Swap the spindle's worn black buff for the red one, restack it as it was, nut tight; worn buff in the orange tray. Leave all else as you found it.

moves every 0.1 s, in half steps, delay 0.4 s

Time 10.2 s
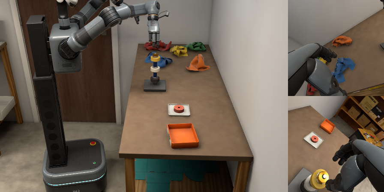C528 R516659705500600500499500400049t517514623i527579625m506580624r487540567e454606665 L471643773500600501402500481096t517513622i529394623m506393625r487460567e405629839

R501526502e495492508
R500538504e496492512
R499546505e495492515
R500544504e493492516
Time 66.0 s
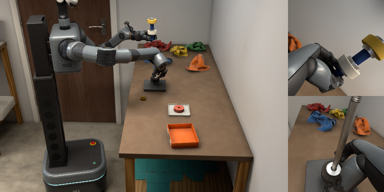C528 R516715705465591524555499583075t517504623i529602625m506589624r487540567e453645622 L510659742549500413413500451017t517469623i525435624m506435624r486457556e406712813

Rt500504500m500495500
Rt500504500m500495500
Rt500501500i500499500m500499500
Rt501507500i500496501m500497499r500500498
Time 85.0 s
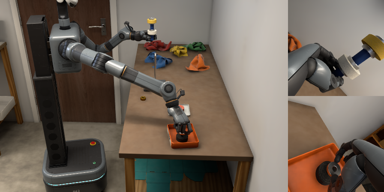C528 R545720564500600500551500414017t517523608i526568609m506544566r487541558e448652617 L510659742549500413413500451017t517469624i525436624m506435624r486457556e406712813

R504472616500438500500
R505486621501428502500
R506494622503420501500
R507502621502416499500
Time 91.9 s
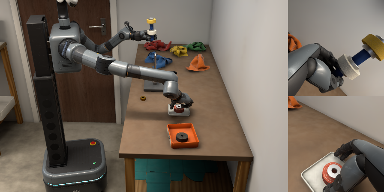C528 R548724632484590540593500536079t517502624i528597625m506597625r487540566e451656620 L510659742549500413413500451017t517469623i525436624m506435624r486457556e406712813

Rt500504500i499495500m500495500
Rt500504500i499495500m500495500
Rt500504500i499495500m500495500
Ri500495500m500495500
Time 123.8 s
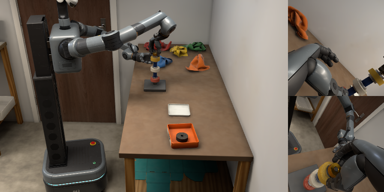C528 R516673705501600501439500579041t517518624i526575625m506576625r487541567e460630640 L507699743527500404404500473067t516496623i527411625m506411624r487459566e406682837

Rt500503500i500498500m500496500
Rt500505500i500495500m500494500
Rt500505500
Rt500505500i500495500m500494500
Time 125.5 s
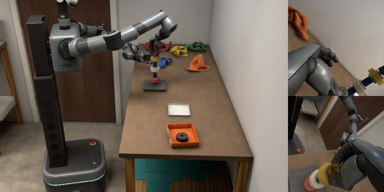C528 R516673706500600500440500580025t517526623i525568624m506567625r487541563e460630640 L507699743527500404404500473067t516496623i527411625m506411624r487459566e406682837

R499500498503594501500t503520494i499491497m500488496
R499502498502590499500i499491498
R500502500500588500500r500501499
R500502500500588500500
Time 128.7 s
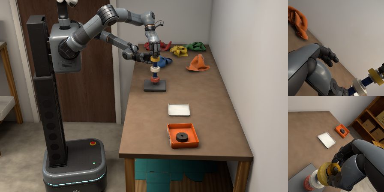C528 R516674706500600500534500406030t517523624i526570625m506569625r486542557e451603660 L507699743527500404404500473067t516496623i527411625m506411624r487459566e406682837

R498500501502402499500r500500504
R500498500502400499500r500500503
R501498497501402497500e473534439
R501498497501406497500
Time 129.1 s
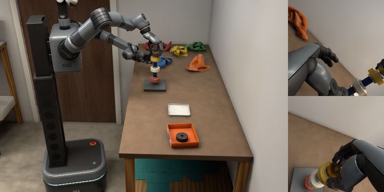C528 R516674706499600500589500454040t517519624i526575625m506575625r487540562e445604641 L507699743527500404404500473067t516496623i527411625m506411624r487459566e406682837

R502496499502410499500
R503498498502414499500
R503498498502414499500e522540489
R503498498500414500500e537556496
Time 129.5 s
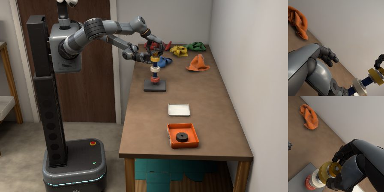C528 R515674706499600499596501527041t517518624i526575625m506575625r487540566e439611625 L507699743527501404404500473067t516496623i527411625m506411624r487459566e406682837

R502498496500410500500
R503498498500404500500
R503498501500402500500
R502500503500400500500e562526565
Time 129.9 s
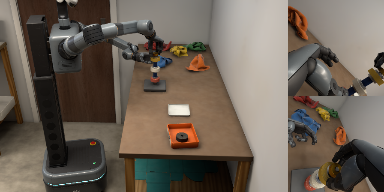C528 R515674706500600499559501581041t517518624i526575625m506575625r487540567e440618621 L507699743527501404404500473067t516496623i527411625m506411624r487459566e406682837

R501498502501404502500
R501498502501420502500
R500500500500442500500e533510555
R500500500498470501500
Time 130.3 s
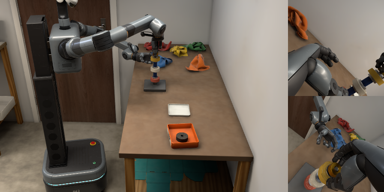C528 R516674705501600499483501598041t517518624i526575625m506575625r487540567e454628631 L507699743527501404404500473067t516496623i527411625m506411624r487459566e406682837

hold
hold
hold
Rt500505500i500496500m500495500
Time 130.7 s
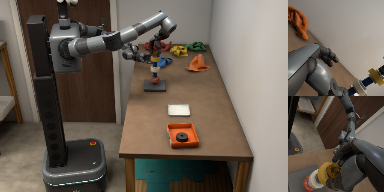C528 R516674705501600501437500578041t517518624i526575625m506575625r487540567e461630640 L507699743527501404404500473067t516496623i527411625m506411624r487459566e406682837

Ri500495500
Rt500505500m500495500
Rt500505500i500495500m500495500
Rt500504500i500495500m500495500
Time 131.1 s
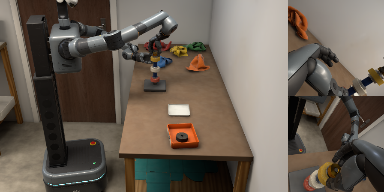C528 R516674705500600500434500575041t517518624i526575625m506575625r487540567e461631642 L507699743527501404404500473067t516496623i527411625m506411624r487459566e406682837

Rt500504500i500495500m500494500
Rt500502499i500499500m500498499
Rt501511498i500496499m500495498r500500498
Rt501519495i499493498m500492496r500500497
Rt502522494i499490497m500490496
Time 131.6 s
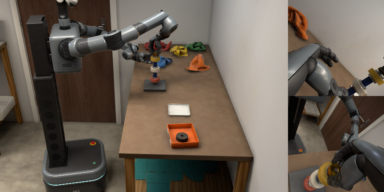C528 R516674706500600500434500575027t517524624i525568625m506568625r487540567e461631642 L507699743527500404404500473067t516496623i527411625m506411624r487459566e406682837

R500500500500508500500t502520494r500500497
R500500500500528500500t502521494i499489497m500488496r500500497
R500500500502552499500
R499500498502576499500r500500497e456480433
R499500498500592500500
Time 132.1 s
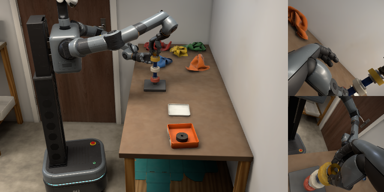C528 R516674705500600500435500576025t517526624i525568625m506568625r487540564e461631642 L507699743527501404404500473067t516496623i527411625m506411624r487459566e406682837

R500500500500600500500
R500500500503598501500r500501498e440474447
R499502498503592501500
R499502498502588499500
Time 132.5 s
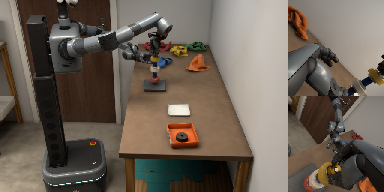C528 R516674705500600499475501597024t517527624i525568624m506568625r487540560e456628633 L507699743527500404404500473067t516496623i527411625m506411624r487459566e406682837

R499502498500586500500r500501498
R499502498500586500500e483480499
R499502498500590500500
R497502499500594500500
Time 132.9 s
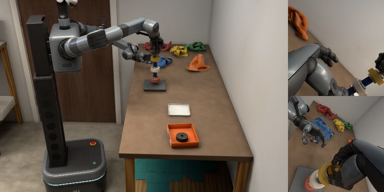C528 R516674706500600499546501589024t516527624i525568625m506568625r487541558e444623621 L507699744527500404404500473067t516496623i527411625m506411624r487459566e406682837

R499502498500596500500
R499502498498598501500e533470555
R499502498498600501500
R499502498498602501500
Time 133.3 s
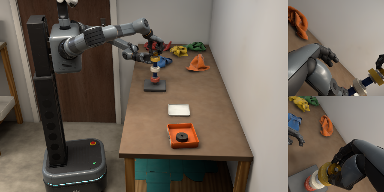C528 R516674706499600500591500541024t516527623i525568625m506568625r487542556e440619620 L507699744527500404404500473067t516496623i527411625m506411624r487459566e406682837

R498502497498600501500e537474590
R498502497497600502500
R498502497497602502500
R498502497499600503500e526496590
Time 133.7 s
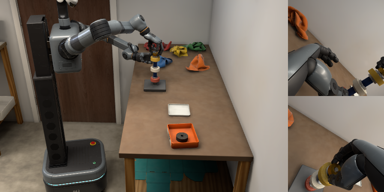C528 R516674706500600501595501468024t517527624i525568625m506568625r487542556e446614631 L507699744527500404404500473067t516496623i527411625m506411624r487459566e406682837

R496502498499590503500e509484590
R496502498497576502500e497476585
R496502498498550501500e494482560
hold
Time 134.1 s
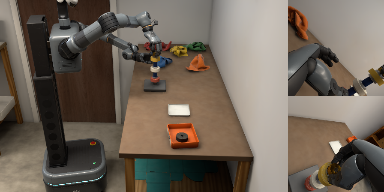C528 R516674706500600501546501411024t517527624i525568625m506567625r487542556e454610650 L507699744527500404404500473067t516496623i527411625m506411624r487459566e406682837

hold
R495502499499500503500
hold
Rt501520494i499490498m500490497r500501500
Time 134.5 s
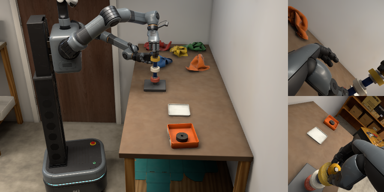C528 R516674706500600500500500400024t517526624i525568624m506567625r487542556e454606666 L507700744527500404404500473067t516496623i527411625m506411624r487459566e406682837

R495502499500496500500t501510498i500495499m500495499
R495502499500490500500t500499500i500500499m500499500r500499500
R495502499498478501500i500501500m500501500r500499500
R497502499498462501500t499499500i500502500m500502500
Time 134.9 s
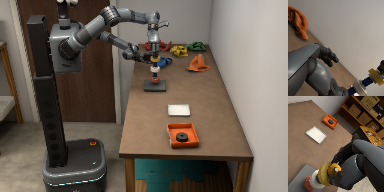C528 R516674706500600500499500400024t517526624i525567624m506567625r487542556e454606667 L507699743527500404404500473067t516496623i527411625m506411624r487459566e406682837

R498500501500440500500t499499500i500502501m500503500
R499500498500418500500t500497500i500503500m500504500e475484435
R497500499500406500500t500494500i501507500m500507500r500499504
R497498499500402500500i500505500r500499505
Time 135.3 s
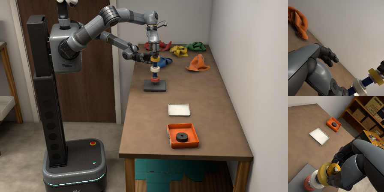C528 R516674706500600500511500401028t518524624i526569624m506567625r487542556e454606665 L507699743527500404404500473067t516496623i527411625m506411624r487459566e406682837

R500498500500400500500t499497500r500499505e470512406
R500500500502402499500r500499506
R497500499502402499500r500500505
R499500498500402500500r500500504e467532422
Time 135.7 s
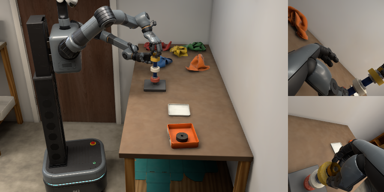C528 R516674706499600500567500426037t518520624i526574625m506573625r487541558e449603653 L507699743527500404404500473067t516496623i527411625m506411624r487459566e406682837

R501498497502402499500
R502498499502404499500r500500501
R501498497502408499500
R503498498502414499500
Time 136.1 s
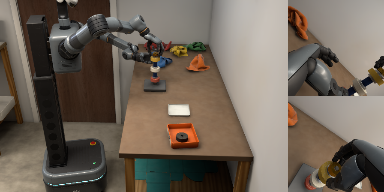C528 R515674706499600499600501492041t517518624i526576625m506576625r487540565e443608633 L507699743527501404404500473067t516496623i527411625m506411624r487459566e406682837

R503498498501418497500e514528492
R503498498499414498500e530546496
R503500498500412500500
R503500498501408502500
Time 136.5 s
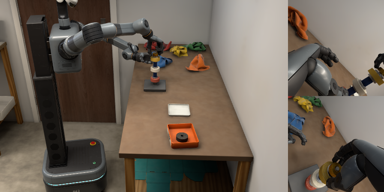C528 R515674706500600499580501560041t517518624i526576625m506576625r487540566e438615622 L507699743527501404404500473067t516496623i527411625m506411624r487459566e406682837

R503498501499402503500
R499498503498400501500
R499500503500402500500
R501500502499414503500
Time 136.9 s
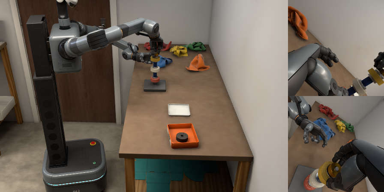C528 R516674705501600499527500596041t517518624i526576625m506576625r487540566e443623621 L507699743527501404404500473067t516496623i527411625m506411624r487459566e406682837

R500500500499430503500e540512567
R500500500498460501500
R498498501498486501500
hold
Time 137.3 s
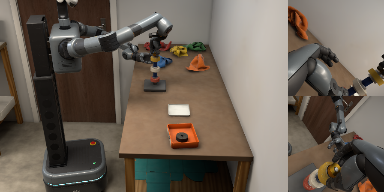C528 R516674705502600500455500590041t517518624i526576625m506576625r487540566e456629633 L507699743527501404404500473067t516496623i527411625m506411624r487459566e406682837

R499500498
hold
hold
Rt500506500i499494500m500494500
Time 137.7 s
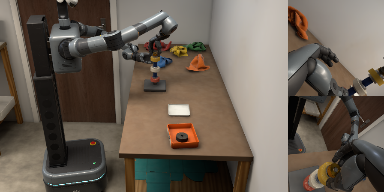C528 R516674706500600500434500575041t517518624i526576625m506576625r487540566e461631642 L507699743527500404404500473067t516496623i527411625m506411624r487459566e406682837

hold
Rt500506500i499494500m500494500
Rt500505500i499493500m500494500
Rt500505500i499494500m500494500
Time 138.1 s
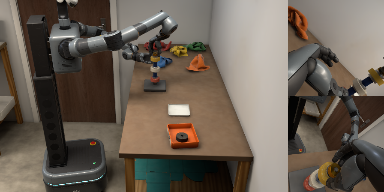C528 R516674705500600500434500575041t517518624i526576625m506576625r487540566e461631642 L507699743527500404404500473067t516496623i527411625m506411624r487459566e406682837

Rt500501499i500498499m500499499
Rt501508498i500496498m500497498r500500499
Rt502517495i499492497m500493496r500500497
Rt502522493i499489497m500490496
Rt502521494r500500497
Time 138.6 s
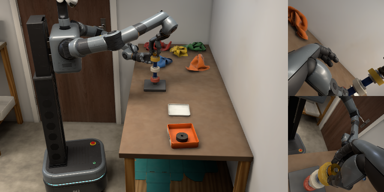C528 R516674706500600500434500575027t517524624i525568626m506568626r487540566e461631642 L507699743527500404404500473067t516496623i527411625m506411624r487459566e406682837

R500498500500510500500i499489497m500490497r500500497
R500498500500530500500t502519494
R500498500500554500500r500500497
R499500498500578500500e454480434
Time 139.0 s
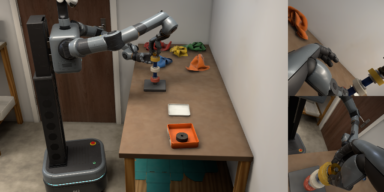C528 R516674705500600500434500575025t517527623i525568625m506568624r487540564e461631642 L507699743527501404404500473067t516496623i527411625m506411624r487459566e406682837

R497500499502594499500r500500497
R497500499502600499500
R499500498500598500500e441472449
R500500500501592502500r500501499
